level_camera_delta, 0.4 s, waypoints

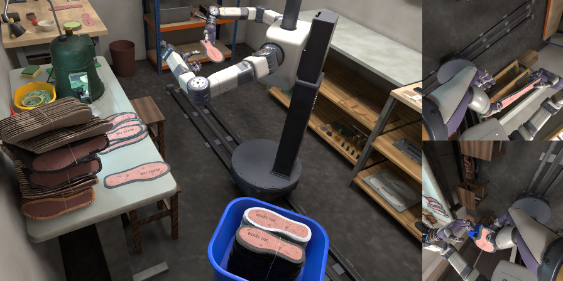R 17 782 1767, -3 -1 -100, -14 99 -1, 0, tips 16 36 124, 20 51 126, 4 50 125, -12 48 121, -28 49 109. L -24 796 1600, 78 -4 63, 10 -98 -19, 47, tips 15 -16 124, 21 -78 125, 4 -78 125, -12 -78 122, -27 -81 109. Base. Camera 1706, 4 65 76, 100 -6 0

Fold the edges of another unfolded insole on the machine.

R500500500500500500500t502515495i500492496m500497498r500499499l500500500 L508497507499500500491t500495500i500504500m500505500r500505500l500506500 B500500500
